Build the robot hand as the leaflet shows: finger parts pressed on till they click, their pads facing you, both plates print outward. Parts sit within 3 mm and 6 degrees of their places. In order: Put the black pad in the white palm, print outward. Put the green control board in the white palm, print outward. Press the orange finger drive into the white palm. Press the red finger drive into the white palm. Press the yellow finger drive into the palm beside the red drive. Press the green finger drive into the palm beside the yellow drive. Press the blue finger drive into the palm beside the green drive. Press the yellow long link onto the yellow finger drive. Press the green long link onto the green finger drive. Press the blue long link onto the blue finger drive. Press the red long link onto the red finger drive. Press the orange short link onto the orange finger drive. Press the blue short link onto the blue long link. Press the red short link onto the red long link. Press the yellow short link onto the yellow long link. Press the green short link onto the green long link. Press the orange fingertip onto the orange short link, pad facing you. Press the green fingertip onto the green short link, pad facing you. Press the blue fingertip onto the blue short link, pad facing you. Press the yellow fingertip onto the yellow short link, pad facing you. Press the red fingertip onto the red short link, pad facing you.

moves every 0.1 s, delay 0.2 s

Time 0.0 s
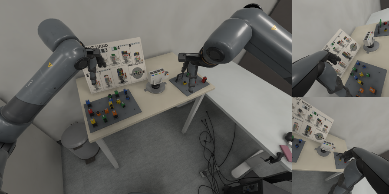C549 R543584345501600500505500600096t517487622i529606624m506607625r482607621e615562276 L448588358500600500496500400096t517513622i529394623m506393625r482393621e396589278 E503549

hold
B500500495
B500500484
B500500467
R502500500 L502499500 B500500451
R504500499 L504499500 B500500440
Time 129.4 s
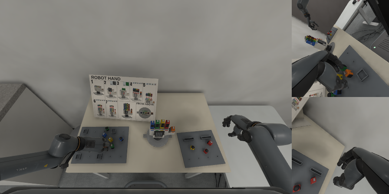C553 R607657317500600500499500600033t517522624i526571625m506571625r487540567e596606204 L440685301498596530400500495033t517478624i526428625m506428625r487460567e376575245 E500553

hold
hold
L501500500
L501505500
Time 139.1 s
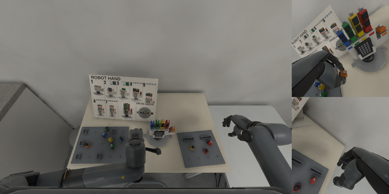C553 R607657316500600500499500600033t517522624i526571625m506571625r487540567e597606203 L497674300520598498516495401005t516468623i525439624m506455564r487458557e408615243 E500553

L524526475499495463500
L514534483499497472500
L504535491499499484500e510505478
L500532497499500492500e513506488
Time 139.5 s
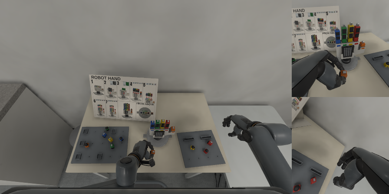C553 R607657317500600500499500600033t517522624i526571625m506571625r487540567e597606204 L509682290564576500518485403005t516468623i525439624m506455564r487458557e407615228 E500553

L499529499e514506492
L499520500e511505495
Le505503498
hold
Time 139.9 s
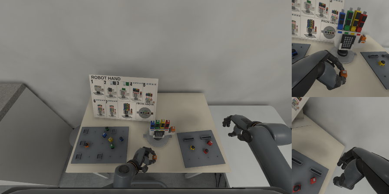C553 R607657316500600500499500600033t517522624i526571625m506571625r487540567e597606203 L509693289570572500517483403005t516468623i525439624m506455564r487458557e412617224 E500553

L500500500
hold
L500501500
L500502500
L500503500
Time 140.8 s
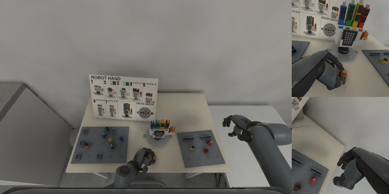C553 R607657316500600500499500600033t517522624i526571625m506571625r487540567e597606204 L509695289570572500517483403005t516468623i525439624m506455564r487458557e414618224 E500553

L499504500
L500503500
L500503500
L500500500
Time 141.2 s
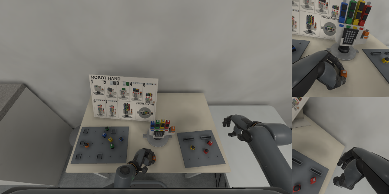C553 R607657316500600500499500600033t517522624i526571625m506571625r487540567e597606203 L509697289570572500517483403005t517468623i525439624m506455564r487458557e414618223 E500553

hold
hold
hold
hold
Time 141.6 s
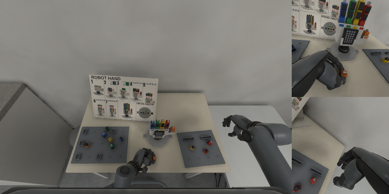C553 R607657316500600500499500600033t517522624i526571625m506571625r487540567e597606203 L509697289570572500517483403005t517468623i525439624m506455564r487458557e414618223 E500553

hold
Lt502489497i499511497r500499500
Lt501495499i500505499
L500500499t500501500i500500499r500501500
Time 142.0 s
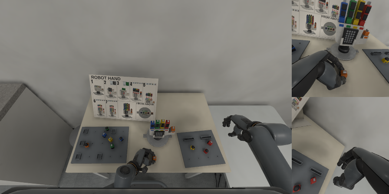C553 R607657316500600500499500600033t517522624i526571625m506571625r487540567e597606204 L509697289570572500517483403005t517468623i525439624m506455564r487458557e414618223 E500553

Li500499500r500501500
Lt500502500i500499500
Lt500502500i500498500
Lt500504500i500496500
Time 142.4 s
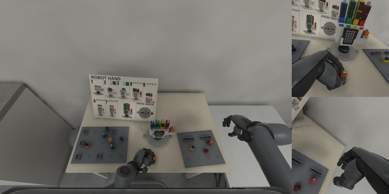C553 R607657316500600500499500600033t517522624i526571625m506571625r487540567e597606203 L509697289570572500517483403008t517470623i525437624m506455564r487458557e414618223 E500553

Lt500510500i501490500m500501505r500501504
Lt500510500i501490500m500500506r500502506
Lm500500506r500502506
Li500497500m500500506r500500506
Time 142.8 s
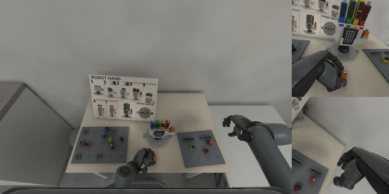C553 R607657316500600500499500600033t517522624i526571625m506571625r487540567e597606203 L509697289570572500517483403020t517478623i526429625m506456568r487459560e414618223 E500553

Lm500501505
hold
Lm500500502r500500501
hold
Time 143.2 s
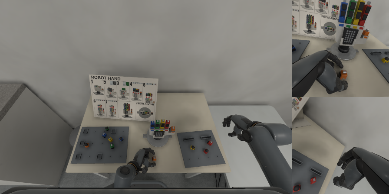C553 R607657316500600500499500600033t517522624i526571625m506571625r487540567e597606203 L509697289570572500517483403025t516482623i526426625m506456575r487460566e414618223 E500553

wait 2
R490501497500504500500 L498494500
R477503494500511500500 L494486500
R464506491500517499500 L491482500
R453509488500521499500 L491481500
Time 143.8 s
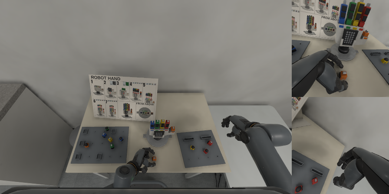C553 R600658315499600500510500600033t517522624i526571625m506571625r487540567e591609202 L507693289569572500517483403025t516482623i526426625m506456575r487460566e411617223 E500553

R446512487500524499500e438517489 L491480500
R444514486500526499500e454507490 L492480500t500499500
R443514486500527500500e474501493 L491476502501500502500
R444515485500526500500e487501499 L490470504501501505500t501495500i500504500m500500499
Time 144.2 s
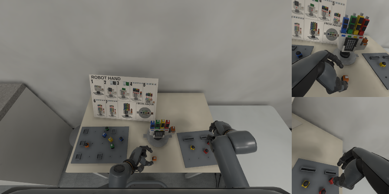C553 R581663309500600500541500591033t517522624i526571625m506571625r487540567e569615197 L505685289570572500517483403024t516482623i526426625m506456575r487460566e406613224 E500553

R444514486500526499500e494505508 L477471509500503510500t500497500i500502500m500501500
R443514487500526499500e497509517 L458478516500504514500t500498500m500501500
R443514487500526500500e496513525 L445482522501505516500t500501500m500500501
R443514486500526500500e492515531 L442483523501505517500t500499500i500501500
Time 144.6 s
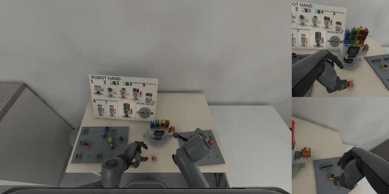C553 R555670303500600500573500568033t517522624i526571625m506571625r487540567e564617200 L493674293559581498515487402020t517478623i526428625m506457575r487460566e393604232 E500553

R444514485499527500500e480514532 L443483522502505517500t501494499i500506499m500500498r500500499
R445514485499527500500e460509525 L444483521502506517500t501489498i499511498m500500497r500500497
R444514485499526500500e452504521 L444483521502506518500t500501501i500499501m500500499r500500499
R444515486499525501500e461503527 L443483522503505518500i500496501m500500502r500500502
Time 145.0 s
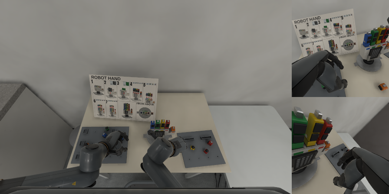C553 R531676296501600501594499534033t517522624i526571625m506571625r487540567e555622211 L467666302537593496510492401012t517474622i525433624m506456573r487460565e380584240 E500553

R456518489500521501500e477504529 L444484522503505517500t499506501
R474522493499515500500e490504525 L447484521503505516500
R490518497499508501500e497502516 L456487517503504514500
R498508499499503501500e500500506 L466492513502503512500
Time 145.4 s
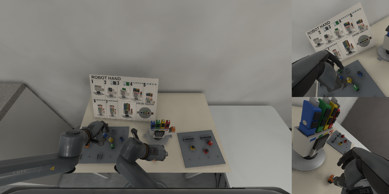C553 R512685291501600500600499502033t517522624i526571625m506571625r487540567e544624222 L440658312509600499503499400018t517478623i526430625m506457575r487460567e375565243 E500553

R501502499 L478497508501502507500
L490499503
L497500500500500501500
L501500500
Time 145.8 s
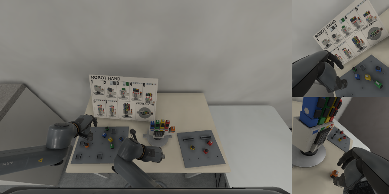C553 R512686291501600500600499500033t517522624i526571625m506571625r487540567e543624224 L431657315501600500500500400018t517478623i526429625m506456575r487460567e373559243 E500553

hold
hold
hold
R503508497e508502502
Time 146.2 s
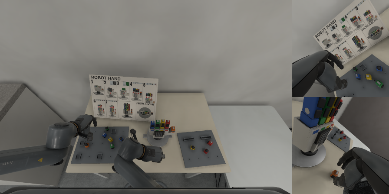C553 R512686291500600500600500500033t517522624i526571625m506571625r487540567e543624224 L432657315500600500500500400018t517478623i526429625m506456575r487460567e373559243 E500553

R506516496e514503504
R505516498501501501500e512502506
R502513499e507501507
R501512499500500500500e504501507
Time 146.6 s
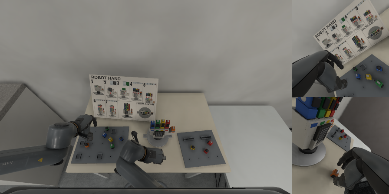C553 R513691290500600500600500500033t517522624i526571625m506571625r487540567e547625226 L432657315500600500500500400018t517478623i526429625m506456575r487460567e373559244 E500553

R500511500t500503500i500497500m500497500e503502507
R500507500t500509500i499492500m500491500
Rt500504500i500496500m500497500
R500500500t501506499i500497499m500498499r500500499
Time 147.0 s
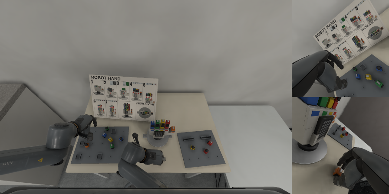C553 R514696289500600500600500500024t517526624i525567625m506566625r487540567e548625228 L432657315500600500500500400018t517478623i526429625m506456575r487460567e374559243 E500553

Rt501510498i500496499m500496498r500500497
Rt501514497i499493499m500493498
R500497501500499500500t501512497r500500497
R501484502500495500500i499493498m500493498r500500497
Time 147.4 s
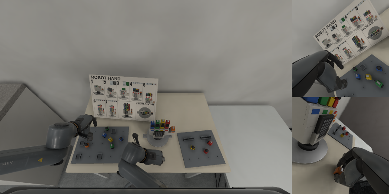C553 R514696289500600500600500500019t517530623i525566625m506565624r487540564e548625228 L432657315500600500500500400018t517478623i526429625m506456575r487460567e373559243 E500553

R504470505500489500500r500500497
R510460511500480500500r500500497
R516454518500473500500t501512497m500494498r500500497e539501508
R518451521500470500500e541499509
